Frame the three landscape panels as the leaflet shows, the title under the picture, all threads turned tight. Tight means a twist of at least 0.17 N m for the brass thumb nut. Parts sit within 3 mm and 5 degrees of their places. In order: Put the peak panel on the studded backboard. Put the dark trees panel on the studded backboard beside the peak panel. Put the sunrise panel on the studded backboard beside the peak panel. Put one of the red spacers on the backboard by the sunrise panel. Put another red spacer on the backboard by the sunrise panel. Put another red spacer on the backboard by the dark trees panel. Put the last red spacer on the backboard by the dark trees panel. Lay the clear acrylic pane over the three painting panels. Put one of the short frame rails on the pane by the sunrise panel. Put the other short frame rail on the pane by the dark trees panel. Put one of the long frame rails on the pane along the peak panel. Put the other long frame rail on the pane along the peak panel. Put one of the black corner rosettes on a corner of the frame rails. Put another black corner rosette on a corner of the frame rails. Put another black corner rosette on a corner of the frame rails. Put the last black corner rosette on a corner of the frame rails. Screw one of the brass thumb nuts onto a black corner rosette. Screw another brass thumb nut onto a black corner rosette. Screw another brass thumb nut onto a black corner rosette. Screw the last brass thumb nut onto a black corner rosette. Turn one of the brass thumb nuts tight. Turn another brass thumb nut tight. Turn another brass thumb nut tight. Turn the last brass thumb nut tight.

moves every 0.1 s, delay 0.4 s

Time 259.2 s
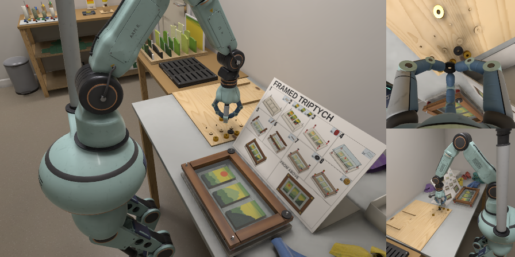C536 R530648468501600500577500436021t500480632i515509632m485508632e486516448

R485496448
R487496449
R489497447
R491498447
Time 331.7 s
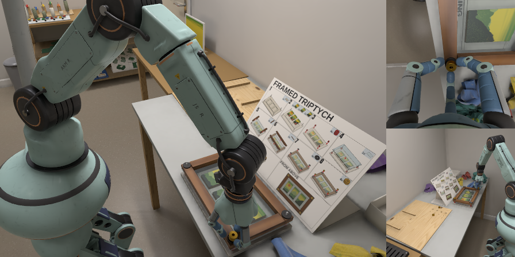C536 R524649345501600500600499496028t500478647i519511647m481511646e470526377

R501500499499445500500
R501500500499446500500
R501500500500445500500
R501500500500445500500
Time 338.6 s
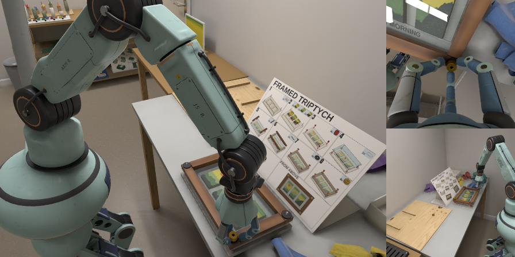C536 R524649345501600500539499408028t500478647i519511647m481511646e470526377

R500500499499445500500
R500500499499445500500
R500500499500445500500
R500500499500444500500
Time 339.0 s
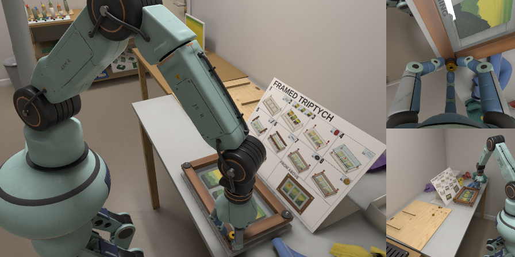C536 R524649345501600501594499466028t500478647i519511647m481511646e470526377

R501500499499445500500
R501500500499446500500
R501500500500445500500
R501500500500445500500
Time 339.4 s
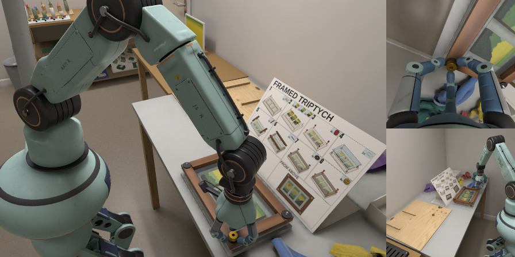C536 R524649345501600501588499547028t500478647i519511647m481511646e470526377

R501500499499445500500
R501500500499445500500
R501500501500446500500
R501500500500450500500
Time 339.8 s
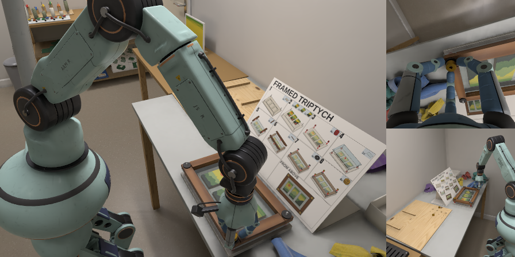C536 R524649345501600501525499597028t500478647i519511647m481511646e470526377

R500500500500468500500
R500500500500488500500
hold
hold
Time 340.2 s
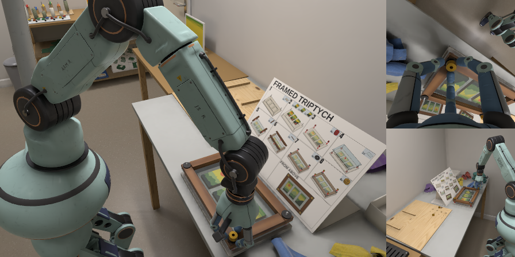C536 R524649345501600500446500584028t500478647i519511647m481511646e471527377

R500500500500501500500t500505500i495497499m504498500
R500500500500502500500
Rt500505500i495497500m504498500
Rt500505500i500499500m504497500
Rt500505500i501500500m500499500
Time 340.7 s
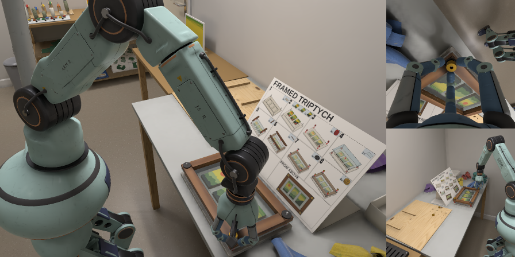C536 R524649345501600500431500572028t500478647i519511647m481511646e471527377

R500500500500504500500t500501499i497499499m502499499
R499500500500522500500t500505497i490495496m508496496
R499500500500542500500t500510494i484491492m514492492
R500500500500552500500t500511495i484492492m514491492
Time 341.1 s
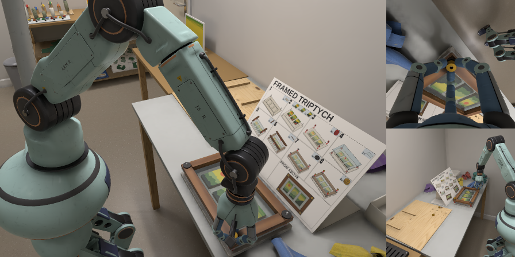C536 R524649345501600500432500573019t500484647i516509647m485509647e471527377

R500500500500554500500t500511494i483492491m515491491
R499499500500555500500t500512494m516490491
R499499500500554500500i483493491
R499499500500555500500
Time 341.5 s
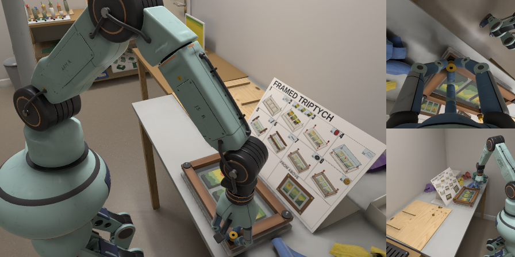C536 R524649345501600500460500592016t500485646i515508646m486509646e471527377

R499499500501556500500
R500499501501554500500
R500499501500554500500
R500499501500555500500
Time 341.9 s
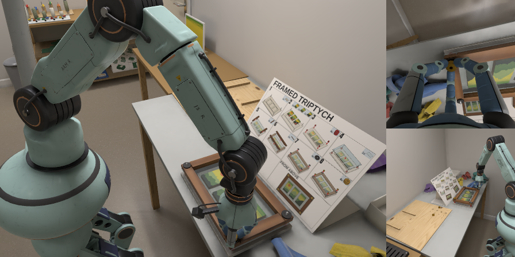C536 R524649345501600500539500592015t500486646i514507646m486509646e471526377

R500499501500555500500
R500500501500555500500
R500500501501555500500
R500499501501555500500i482494491
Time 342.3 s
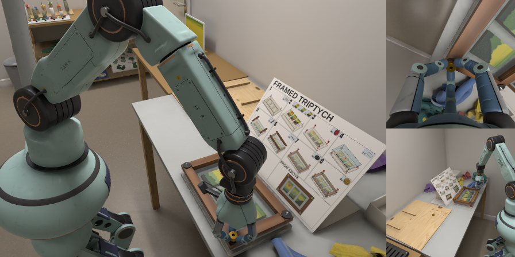C536 R524649345501600500595499532015t500486646i514507646m486509646e470526377

R500499501500555500500
R500499501500555500500
R500499500500555500500
R501500500501555500500
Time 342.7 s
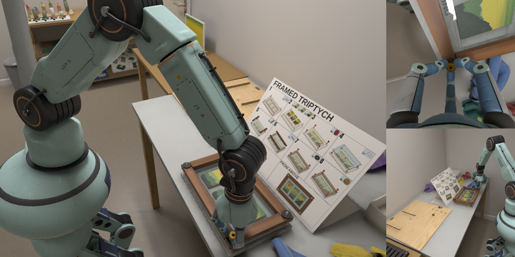C536 R524650345501600500587499452015t500486646i514507646m486509646e470526377

R501500500501555500500
R500499500500555500500
R500499500500556500500
R500500500500555500500
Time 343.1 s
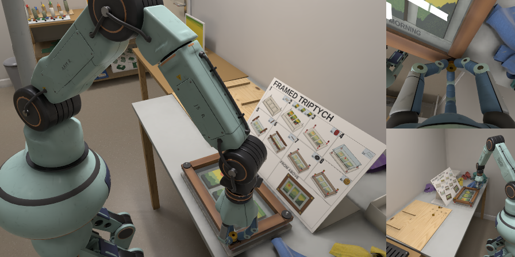C536 R524650345501600500523500403016t500486646i514508646m486509646e471526377

R500499500500555500500
R500499500500555500500
R500500500501555500500
R500499500501554500500
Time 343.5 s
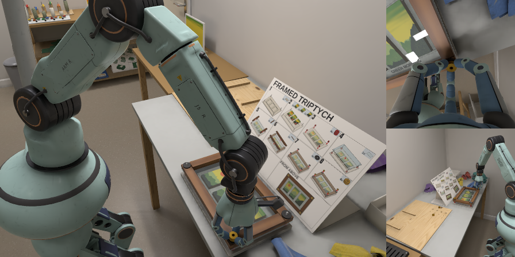C536 R524650345501600500444501417015t500486646i514508646m486509646e471527377

R500499500500551500500
R500500500500531500500
R500499500500511500500
hold
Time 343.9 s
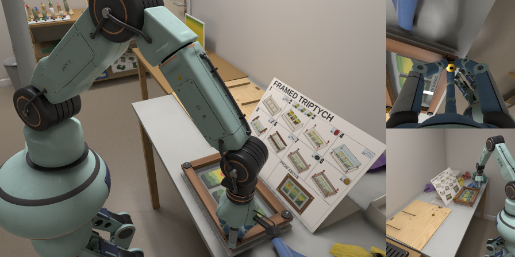C536 R525650345501600500401501486015t500486646i514508646m486509646e471527377

Rt500509496i485495492m515491491
Rt500506497i488496494m511493494
R500499501500499500500t500502499i496499498m504498498
Rt500499500i501500500m499501500
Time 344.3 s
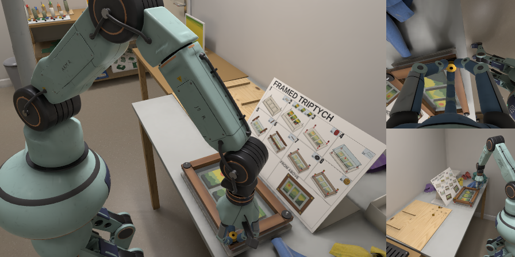C536 R524650345501600500406501535015t500486646i514508646m486509646e471527377

R500500500500499500500t500497500i502501500m497502500
R500500500500495500500t500496500i503502500m496502500
R500500501500477500500m497502500
R500500501500458500500t500497500i502502500
R500500501500449500500t500498500m499500500
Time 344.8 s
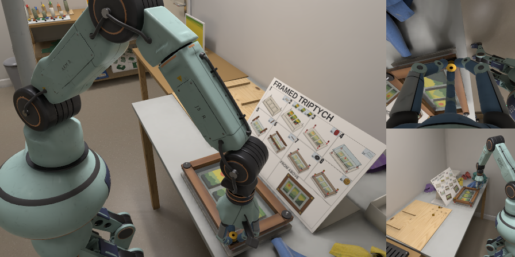C536 R524650345501600500406501534018t500485646i515509647m485509647e471527377

R500500501500446500500t500498500
R500500501500446499500i501500500
R500500501500446499500t500499500
R499500500499445500500
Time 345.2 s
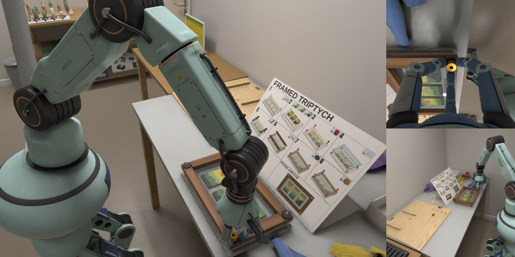C536 R524649345501600500400501501026t500481646i518511647m481511647e471527377

R499500500499446500500
R499500500500445500500
R499500500500446500500
R499500500500445500500
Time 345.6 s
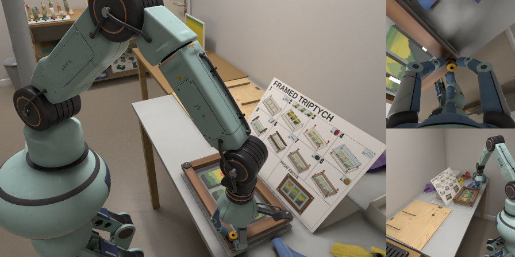C536 R524649345501600501432501427028t500479646i519511647m481511647e471527377

R499500500500446500500
R499500500500446500500
R499500499500445500500
R499500499500445500500
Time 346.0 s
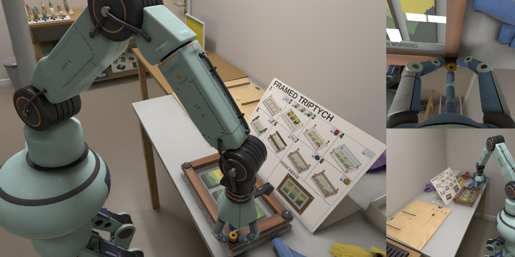C536 R524649345501600500508500400028t500478646i519511647m481511647e471526377

R500500499499446500500
R500500499499446500500
R500500499500446500500
R500500499500446500500
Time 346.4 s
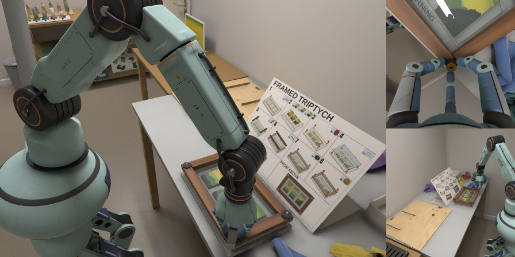C536 R524649345501600501579499439028t500478646i519511647m481511647e470526377

R500500499500445500500
R501500500499445500500
R501500500499445500500
R501500500500445500500
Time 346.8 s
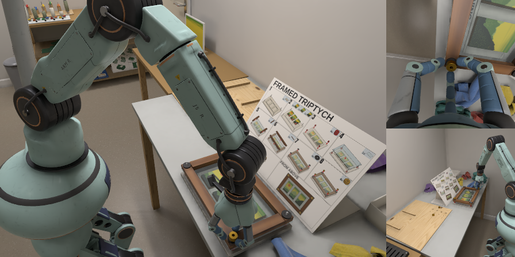C536 R524649345501600500599499517028t500478646i519511647m481511647e470526377

R501500499500445500500
R501500499500445500500
R501500500499446500500
R501500500499445500500
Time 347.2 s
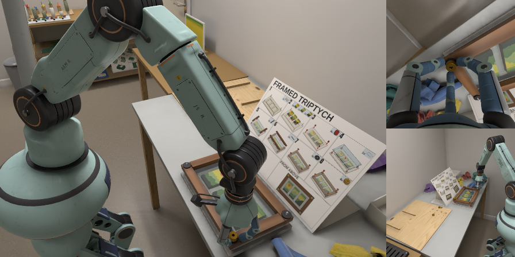C536 R524649345501600500554499584028t500478646i519511647m481511647e470526377

R501500501500449500500
R500500501500468500500
R500500500500489500500
hold
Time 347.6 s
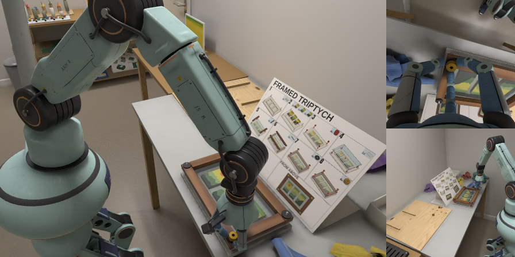C536 R524650344501600500473500596028t500478646i519511647m481511647e471527377

hold
R500500500500501499500t500504500i495497500m505498500
R500500500500502499500
Rt500504500i495497500m505497500
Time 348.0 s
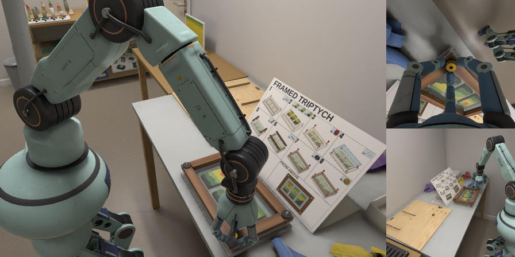C536 R524649345500600500431500572028t500478646i519511647m481511647e471527377

Rt500504501m505497500
Rt500504500i499500499m500500499
R500500500500504500500t500505500m500500499
R500500500500522501500t500503498i494496497m506496497
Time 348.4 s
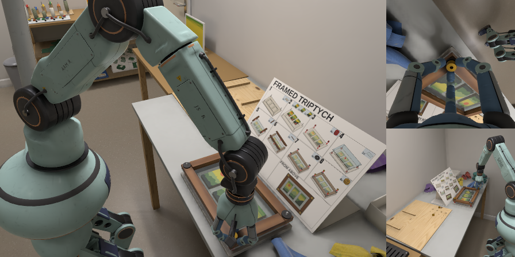C536 R524649345501600500432501573022t500481646i516509647m484510647e471527377

R499500500500542501500t500507496i487492494m513492494
R499501500500552500500t500511494i482491491m517490492
R499500500500554500500t500512493i482491490m517491491
R499500500501554500500t500513494i481491490m517491491
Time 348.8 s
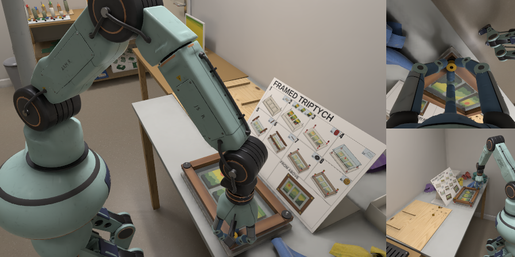C536 R524649345501600500434501575019t500485647i516509647m484509647e471527377

R499500500501555500500
R498500500500555500500
R498500501500556500500
R499500501500555500500
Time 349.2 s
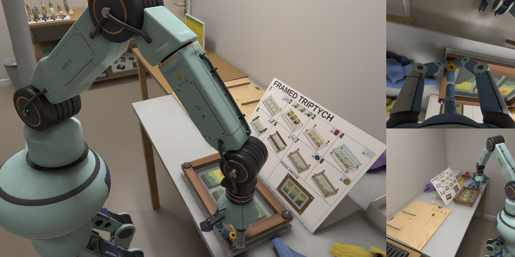C536 R524650345501600500500500600015t500485646i515507647m486507647e471527377

R499500501501554500500
R499500501501555500500
R500500501500556500500
R500500502500554500500
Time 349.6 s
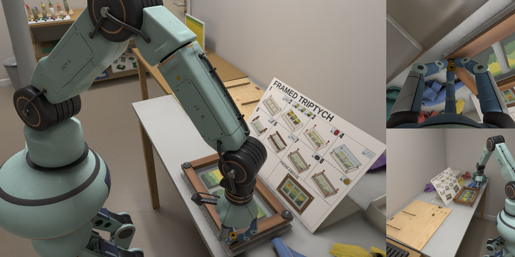C536 R524650345501600500574499567015t500486646i514508647m486507647e470526377

R500500502501555500500
R501500501501555500500m518492490
R501500501500554500500
R501500501500554500500
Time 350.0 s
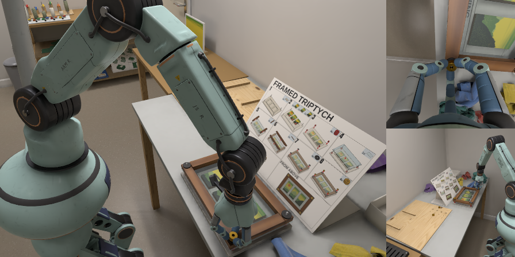C536 R524650345501600500600499490015t500486646i515508647m486507647e470526377

R501500501501555500500
R501500501501555500500
R502500500500555500500
R502500500500555500500
